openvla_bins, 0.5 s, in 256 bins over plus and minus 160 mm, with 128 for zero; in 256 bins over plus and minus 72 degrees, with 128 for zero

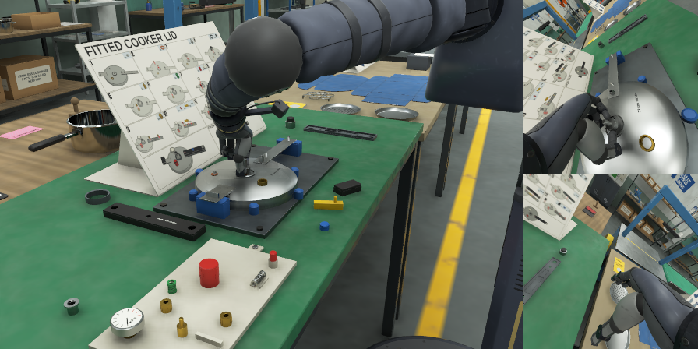R 378 -408 1455, 1 92 39, -82 -22 53, 96, tips 15 -12 123, 21 106 124, 4 106 125, -13 107 122, -28 104 102. L -40 -4 1048, 1 92 39, -10 39 -92, 13, tips 17 -27 106, 17 -66 107, 6 -44 74, -10 -40 66, -21 -39 60. Camera 457, -1 -92 -39

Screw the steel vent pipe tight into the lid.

128 128 128 128 128 128 255 128 128 128 128 128 128 128 128 128 128 128 128 128 128 128 129 128 127 127 71 103 35 128 128 128 128 128 128 128 128 128 128 128 128 128 128 128
